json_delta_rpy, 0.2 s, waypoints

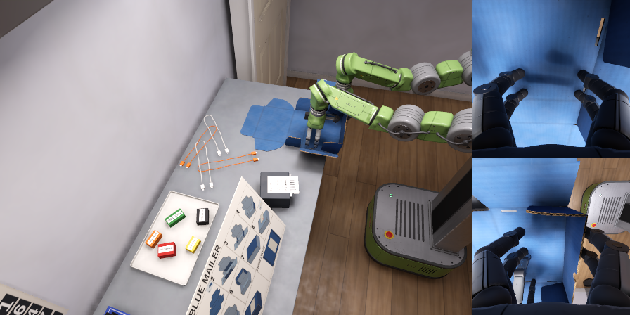R 551 -71 62, 0 1 -100, -100 -1 0, 81, tips 19 -48 147, 18 50 147, -18 50 147, -18 -49 146. L 628 51 17, 1 0 -100, -2 100 0, 81, tips 19 48 147, 18 -48 146, -18 -48 147, -18 49 146. Base. Camera 579 966 1036, 27 -55 -79, -94 -32 -9

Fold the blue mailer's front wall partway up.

{"right": {"position": {"x": 1.7, "y": 0.4, "z": 2.3}, "grip": 0.52, "thumb": {"thumb_x": 0.1, "thumb_y": 0.7, "thumb_z": 0.0}, "index": {"index_x": 0.0, "index_y": -7.0, "index_z": 0.0}, "middle": {"middle_x": 0.0, "middle_y": -6.2, "middle_z": 0.1}}, "left": {"position": {"x": -3.7, "y": 0.8, "z": -9.0}, "rotation": {"roll": 0.5, "pitch": 0.4, "yaw": -0.6}, "grip": 0.63, "index": {"index_x": 0.0, "index_y": 2.0, "index_z": 1.0}, "middle": {"middle_x": 0.0, "middle_y": -1.0, "middle_z": 0.0}, "ring": {"ring_x": 0.0, "ring_y": -2.6, "ring_z": 0.4}}, "base": {"forward": 0.1, "left": 0.0, "turn_left": 0.0}}
